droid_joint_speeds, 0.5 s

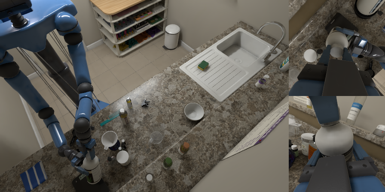R joints 2 24 67 90 -29 -118, 777 -128 166, 89 46 2, 40 -78 48, 89. L joints -23 56 60 9 -88 -32, 738 -98 250, 37 -33 -87, -81 -58 -13, 41. Torso joints 761. Base. Camera 1105 78 1215, -43 28 -86, 60 80 -4

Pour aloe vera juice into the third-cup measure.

[0.00, 0.00, 0.00, 0.00, 0.00, 0.00, 0.12, 0.00, 0.00, -0.01, 0.01, 0.00, -2.04, 0.62, 0.000, 0.000, 0.000, 0.000]
